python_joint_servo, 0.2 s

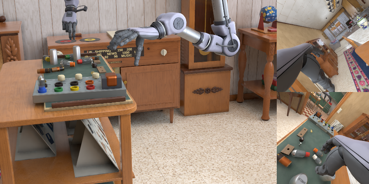R joints -17 80 67 131 -72 -103, 318 -638 165, 6 3 -100, 43 90 6, 53, tips 15 13 124, 24 81 125, 5 81 125, -11 40 66, -27 37 60. L joints -17 4 135 0 -44 0, 455 281 250, 59 4 -80, -80 5 -59, 96, tips 15 12 123, 26 -105 124, 5 -106 125, -16 -106 122, -40 -102 103. Torso joints 609. Base. Camera 1085 1566 573, -45 -84 -31, -88 48 -2
right.servo_j([-0.297, 1.402, 1.171, 2.278, -1.265, -1.806])
right.gripper.move(0.053)
right.move_thumb(0.015, 0.013, 0.124)
right.move_index(0.024, 0.081, 0.125)
right.move_middle(0.005, 0.081, 0.125)
right.move_ring(-0.011, 0.040, 0.066)
right.move_little(-0.027, 0.037, 0.060)
left.servo_j([-0.301, 0.063, 2.359, 0.000, -0.776, 0.000])
left.gripper.move(0.096)
left.move_thumb(0.015, 0.012, 0.123)
left.move_index(0.026, -0.105, 0.124)
left.move_middle(0.005, -0.106, 0.125)
left.move_ring(-0.016, -0.106, 0.122)
left.move_little(-0.040, -0.102, 0.103)
torso.move(0.609)
base.move(0.000, 0.000, 0.000)

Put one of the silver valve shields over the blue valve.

right.servo_j([-0.196, 1.340, 1.024, 2.144, -1.365, -1.795])
right.gripper.move(0.054)
right.move_thumb(0.015, 0.012, 0.124)
right.move_middle(0.005, 0.082, 0.125)
right.move_ring(-0.012, 0.040, 0.065)
left.servo_j([-0.300, 0.063, 2.358, -0.002, -0.777, 0.001])
